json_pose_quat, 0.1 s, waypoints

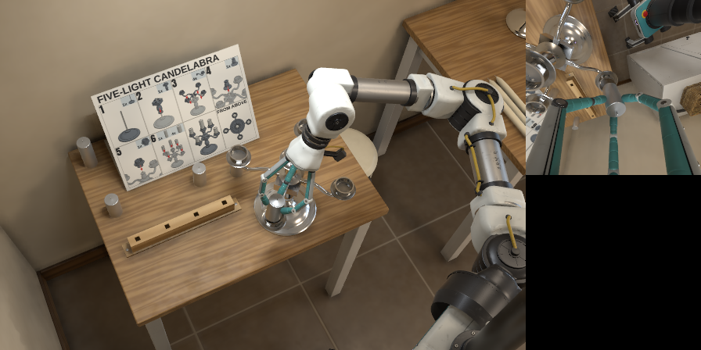R 492 -90 296, 7 40 -91, -41 85 34, 34, tips 0 -21 199, 21 12 199, -21 12 199. Base. Camera 100 443 1552, 32 -39 -86, -73 -69 4
{"arm": {"position": [0.492, -0.090, 0.296], "rotation": [0.078, -0.200, 0.958, 0.192], "gripper": 0.034, "thumb": [0.000, -0.021, 0.199], "index": [0.021, 0.012, 0.199], "middle": [-0.021, 0.012, 0.199]}, "base": [0.000, 0.000, 0.000]}

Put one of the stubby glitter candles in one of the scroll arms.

{"arm": {"rotation": [0.078, -0.199, 0.958, 0.193], "gripper": 0.019, "thumb": [0.000, -0.010, 0.196], "index": [0.002, 0.004, 0.193], "middle": [-0.001, 0.004, 0.193]}, "base": [0.000, 0.000, 0.001]}
